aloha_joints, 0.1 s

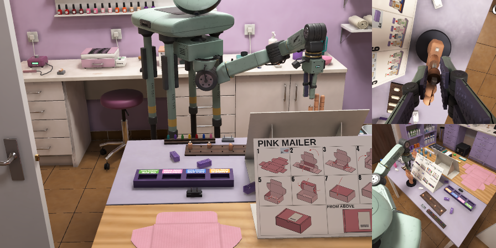R joints -52 110 72 70 76 113 84, 773 139 253, 0 0 -100, -95 31 0, 17. Torso joints 600. Base. Camera 1973 -1147 830, -80 47 -38, 52 86 -4
[-0.902, 1.917, 1.255, 1.220, 1.332, 1.973, 1.468, 0.14, 0.600, 0.000, 0.000, 0.000]

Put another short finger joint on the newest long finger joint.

[-0.924, 1.931, 1.306, 1.250, 1.293, 1.922, 1.466, 0.00, 0.600, 0.000, 0.000, 0.000]
